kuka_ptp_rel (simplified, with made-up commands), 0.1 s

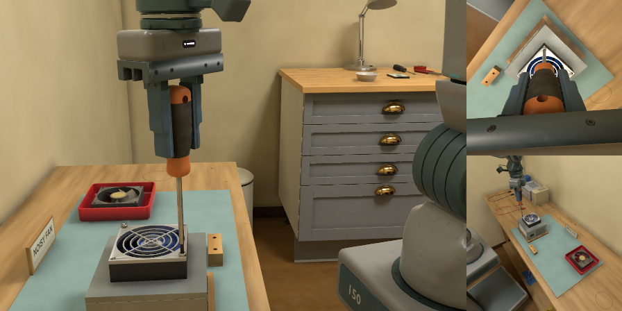R joints 2 0 -6 113 1 68 47, 427 -47 269, -1 1 -100, 81 58 0, 32. Torso joints 462. Camera 504 438 408, -27 -91 -30, -96 28 0

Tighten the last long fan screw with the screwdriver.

PTP_REL {A1 -0.01, A2 -0.14, A3 0.01, A4 -0.51, A5 -0.02, A6 0.66, A7 0.03}
GRIP(22.5)
